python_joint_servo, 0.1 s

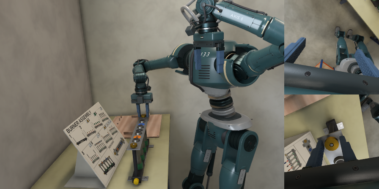R joints 74 58 -86 128 -102 88 -162, 344 -206 172, -1 0 -100, -79 61 1, 36. L joints 147 70 -103 118 127 -115 54, 290 308 475, 1 0 -100, 0 -100 0, 110. Torso joints 477. Base. Camera 842 1045 615, -36 -90 -24, -92 39 -8
right.servo_j([1.293, 1.013, -1.499, 2.237, -1.782, 1.533, -2.835])
right.gripper.move(0.036)
left.servo_j([2.557, 1.229, -1.802, 2.068, 2.218, -2.013, 0.950])
left.gripper.move(0.110)
torso.move(0.477)
base.move(0.000, 0.000, 0.000)

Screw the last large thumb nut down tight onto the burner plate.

right.servo_j([1.293, 1.013, -1.498, 2.237, -1.782, 1.533, -2.836])
right.gripper.move(0.000)
